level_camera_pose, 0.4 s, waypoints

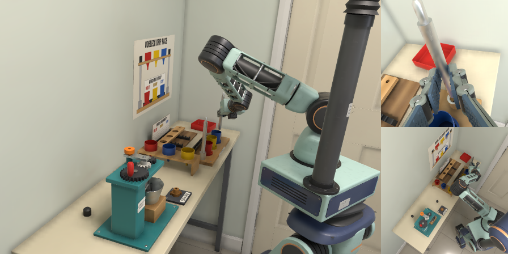R 188 483 1538, -16 50 85, 98 0 18, 15. Camera 621, 2 34 94, 100 -7 0
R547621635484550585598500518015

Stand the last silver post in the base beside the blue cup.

R547623634484550585598500518000
